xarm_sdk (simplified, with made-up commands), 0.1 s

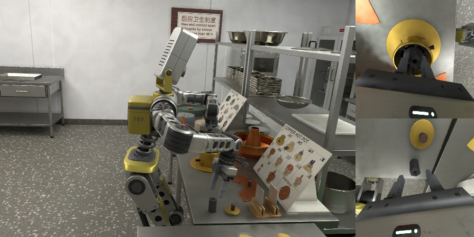R 286 -354 92, -23 -10 -97, 41 -91 0, 56. L 297 83 113, 0 1 -100, -91 41 0, 30. Base. Camera 110 -1441 690, 0 96 -27, 100 1 5
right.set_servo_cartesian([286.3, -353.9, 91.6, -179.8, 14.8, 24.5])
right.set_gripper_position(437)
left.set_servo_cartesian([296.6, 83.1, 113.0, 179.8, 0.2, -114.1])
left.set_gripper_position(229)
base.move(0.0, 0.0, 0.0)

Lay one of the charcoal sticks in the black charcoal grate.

right.set_servo_cartesian([286.2, -353.9, 91.6, -179.8, 14.8, 24.5])
left.set_servo_cartesian([296.6, 83.1, 103.0, 179.9, 0.2, -114.0])
left.set_gripper_position(152)
base.move(-0.2, 0.0, 0.0)
